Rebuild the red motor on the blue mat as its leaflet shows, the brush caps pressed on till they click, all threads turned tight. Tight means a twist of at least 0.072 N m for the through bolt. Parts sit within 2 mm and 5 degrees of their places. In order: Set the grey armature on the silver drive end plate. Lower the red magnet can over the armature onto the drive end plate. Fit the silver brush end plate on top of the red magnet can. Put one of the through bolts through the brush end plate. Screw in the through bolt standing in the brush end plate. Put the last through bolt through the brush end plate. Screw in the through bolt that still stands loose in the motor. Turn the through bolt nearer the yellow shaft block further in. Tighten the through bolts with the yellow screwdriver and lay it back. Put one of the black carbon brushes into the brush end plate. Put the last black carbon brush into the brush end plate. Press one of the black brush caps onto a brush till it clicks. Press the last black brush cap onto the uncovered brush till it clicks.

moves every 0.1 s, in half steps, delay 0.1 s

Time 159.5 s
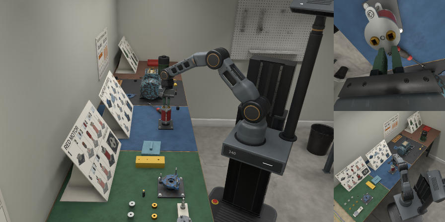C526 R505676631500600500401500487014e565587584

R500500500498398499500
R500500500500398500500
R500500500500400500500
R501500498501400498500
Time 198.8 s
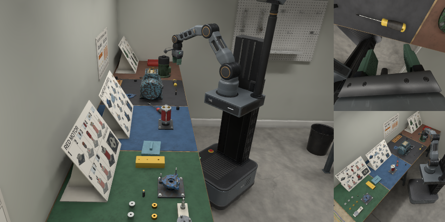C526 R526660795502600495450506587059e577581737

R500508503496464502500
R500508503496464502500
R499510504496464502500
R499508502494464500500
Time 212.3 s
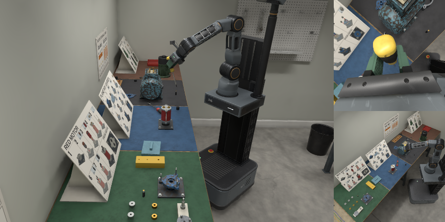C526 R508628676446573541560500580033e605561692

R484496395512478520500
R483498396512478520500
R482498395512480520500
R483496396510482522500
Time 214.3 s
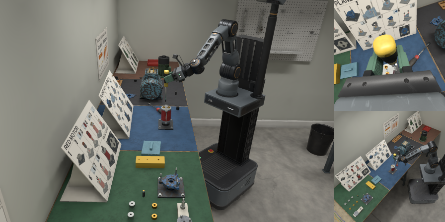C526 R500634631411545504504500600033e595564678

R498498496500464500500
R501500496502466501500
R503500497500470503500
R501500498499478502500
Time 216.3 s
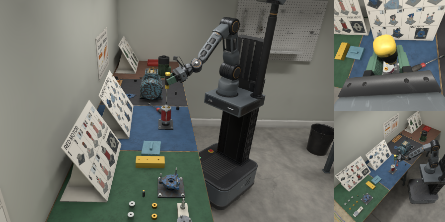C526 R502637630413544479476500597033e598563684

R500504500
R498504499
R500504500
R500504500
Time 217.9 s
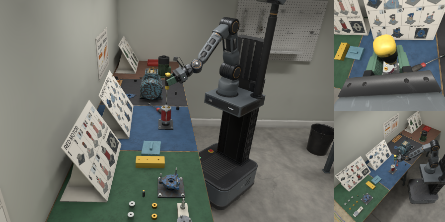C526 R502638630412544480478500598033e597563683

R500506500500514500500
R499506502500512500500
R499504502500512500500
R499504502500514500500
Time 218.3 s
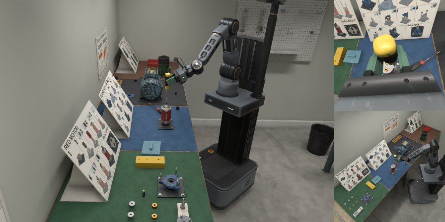C526 R502638630411544489488499599033e596564681

R497504500500514500500
R498502499501512498500
R500502500500512500500
R499502502500514500500
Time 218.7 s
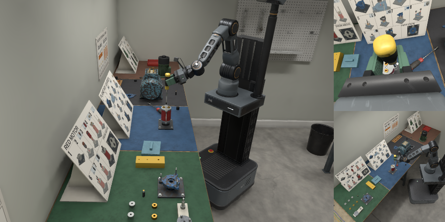C526 R502638630410544499498499600033e595564679

R499502502498514499500
R499502502500514500500
R500502500500512500500
R500502500500512500500
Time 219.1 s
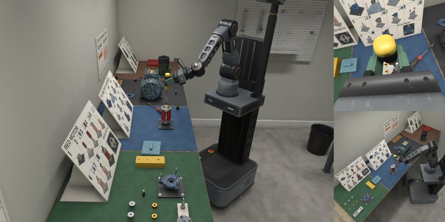C526 R502638630411544508508499600033e594565676

R499502502500514500500
R500502500500510500500
R500502500500506500500
R499502502500506500500
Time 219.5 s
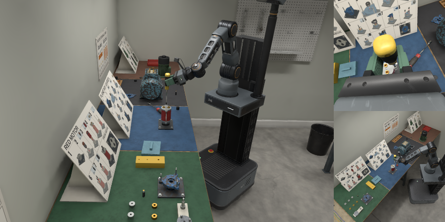C526 R502638630411544514515499599033e593566674

R500500500500500500500
hold
hold
hold
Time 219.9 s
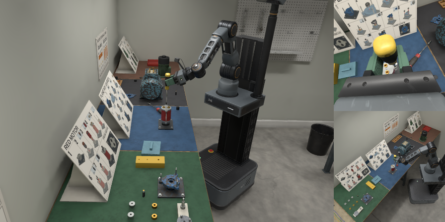C526 R502638630411544514515499599033e593566674

hold
hold
R500500500500494500500
R500500500500490500500
R500500500500492500500
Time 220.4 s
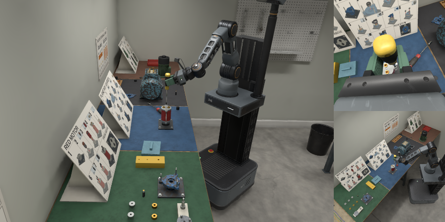C526 R502638630411544511512499599033e593566675

R498496499
R496484499
R493472502
R492476504
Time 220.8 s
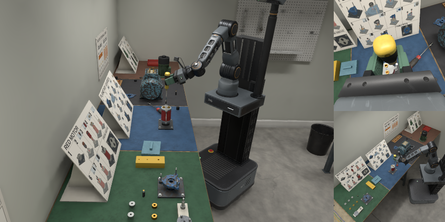C526 R501634630411544510510499599033e594565677

R490486502
R493494499
R497498500
hold
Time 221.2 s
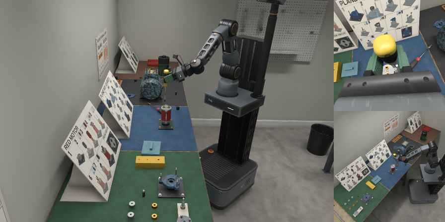C526 R500633631411544510510499599033e594565677

hold
R500490497
R499480492500502500500
R499478470500512500500
R497480448500522500500
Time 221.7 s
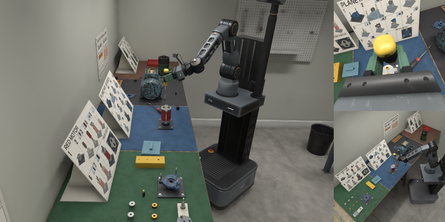C526 R500631629411544511512499599033e594565676

R499484433500528500500
R499488433500528500500
R500506448498520499500
R500524466499512502500
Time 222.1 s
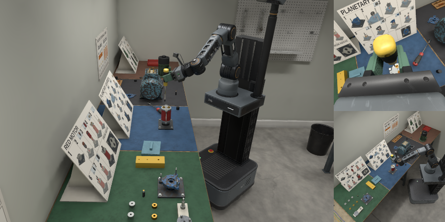C526 R500628615415545529532499595033e588572663

R499528486
R500524497500500500500
R500514500
hold
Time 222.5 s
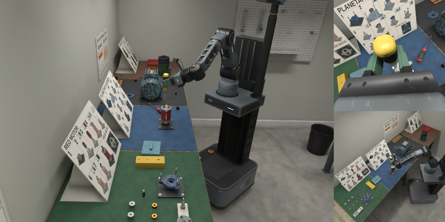C526 R500634612416545532535499594033e586575659

hold
hold
R502500501
R506502500
R508502499
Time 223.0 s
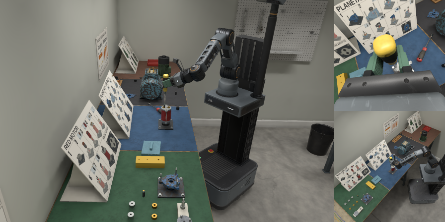C526 R500634612416545531535499594033e587575659

R510504498
R510504498
R510504498
R508504499
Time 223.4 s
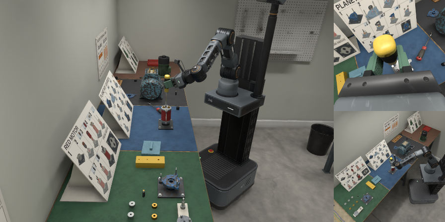C526 R502635612416545532535499594033e587575659

R506504500
R501504498
R500504500
R499504502
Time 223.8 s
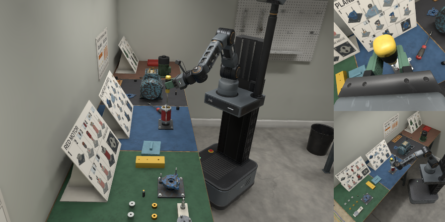C526 R503636611416545532535499594033e588575659

R499504502
R500504500
R500504500
R500504500
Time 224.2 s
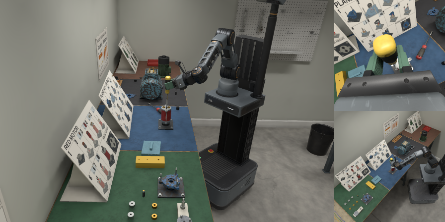C526 R503637612416545531535499594033e587575659

R498504499
R498504499
R500504500
R499504502
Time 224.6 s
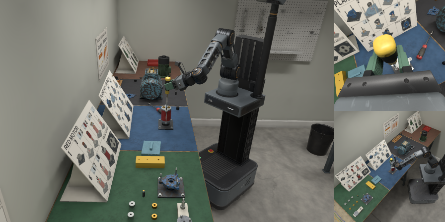C526 R503638611416545531535499594033e587575658

R499504502
R500504500
R500504500
R500500500
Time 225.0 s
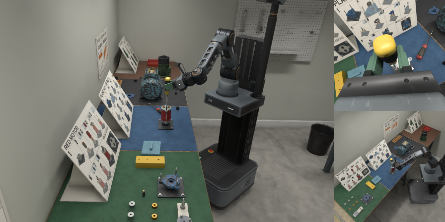C526 R503638612416544532535500594033e587576658

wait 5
R500502500
R500506500
R500506500500506500500
R500506500500510500500
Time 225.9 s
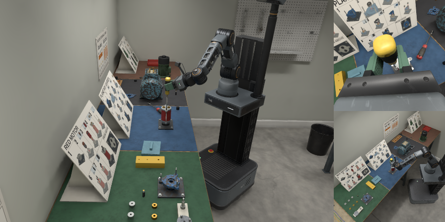C526 R503638612416544532536500593033e587576657

R500506500500512500500
R499504502498514499500
R497504500500514497500
R498504499500512500500
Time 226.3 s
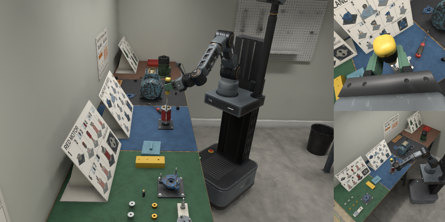C526 R503639612421545541546499589033e585578655

R500504500500512500500
R500504500500514500500
R500504500498514499500
R500504500498512499500
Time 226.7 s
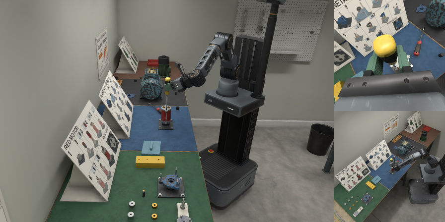C526 R503639612424544548553499585033e583581652

R500504500498512499500
R500504500500514500500
R500504500500514500500
R500504500498514499500
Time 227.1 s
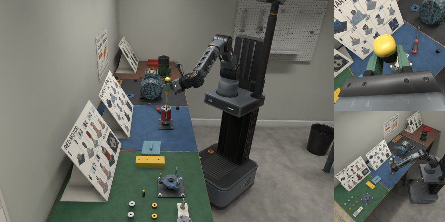C526 R503639612430544556562499578033e582584649

R499504502498510499500
R500504500498506499500
R500504500500506500500
R500504500500506500500
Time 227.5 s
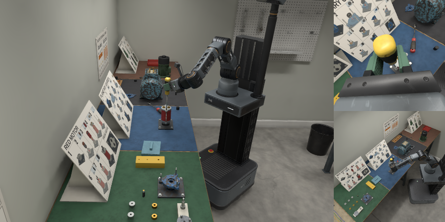C526 R503639612433544559566499575033e581586648

hold
R499504502498504499500
R499504502498506499500
R500500500500498500500
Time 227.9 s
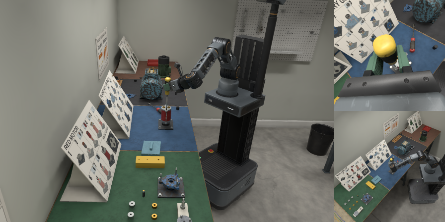C526 R503639612435545561568499573033e580587647

hold
R500500500
hold
hold
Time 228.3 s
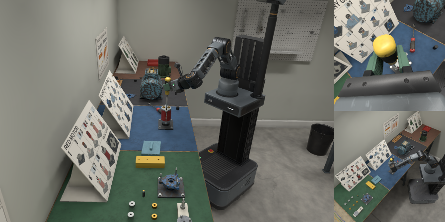C526 R503639612434544560567499574033e581586648

R500500500500494500500
R500500500500490500500
R500500500500492500500
R500496500
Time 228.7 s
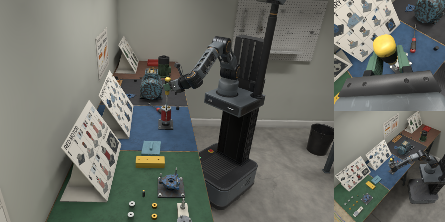C526 R503639612431544557564499577033e582585649

R497484503
R495474506
R492476506
R492486506
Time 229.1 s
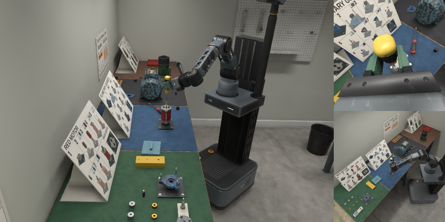C526 R502635613431545557563499578033e582583651

R495494503
hold
hold
R500488506
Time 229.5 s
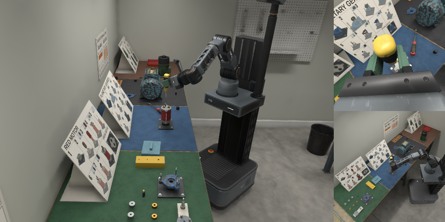C526 R501634613431544557563499578033e582583651

R501480517498502499500
R505486546495504493500
R509498576491504489500
R513500595486506486500
